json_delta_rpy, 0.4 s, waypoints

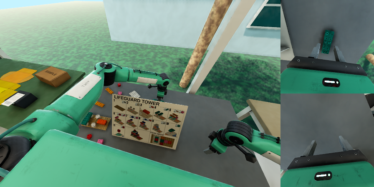R 362 -326 78, 0 -1 -100, -84 54 -1, 80. L 647 -7 52, 0 0 -100, 100 2 0, 48. Base. Head 15 48. Camera 131 18 670, 64 17 -74, 26 -97 0

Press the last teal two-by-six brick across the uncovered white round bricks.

{"right": {"position": {"x": 0.1, "y": 0.3, "z": 0.5}, "rotation": {"roll": -0.3, "pitch": -0.3, "yaw": 0.8}}, "left": {"position": {"x": 0.0, "y": 0.0, "z": -4.0}, "rotation": {"roll": -0.1, "pitch": -0.2, "yaw": 0.1}}, "base": {"forward": 0.2, "left": -0.2, "turn_left": 0.0}, "head": {"pan": -0.1, "tilt": 0.0}}
